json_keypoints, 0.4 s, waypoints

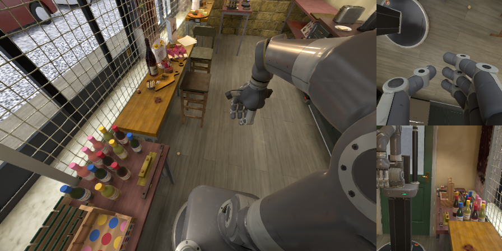R 439 10 1196, 0 0 -100, 98 22 0, 11, tips 0 -18 176, 30 16 178, 0 16 178, -30 16 178. Base. Camera 10 170 1664, 59 11 -80, 18 -98 0
{"arm": {"points": [438.6, 10.4, 1315.5, 424.3, 6.6, 1195.5, 454.1, 13.4, 1195.6], "thumb": [0.0, -18.1, 176.0], "index": [30.3, 15.7, 177.7], "middle": [0.0, 15.7, 177.7], "ring": [-30.3, 15.7, 177.7]}, "base": [0.0, 0.0, 0.000]}

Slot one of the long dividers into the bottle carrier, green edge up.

{"arm": {"points": [441.2, 10.4, 1314.6, 426.2, 6.6, 1194.6, 456.4, 13.4, 1194.7], "thumb": [0.0, -18.7, 175.4], "index": [30.3, 16.1, 177.8], "middle": [0.0, 16.0, 177.8], "ring": [-30.3, 16.0, 177.8]}, "base": [-6.3, 0.0, 0.019]}
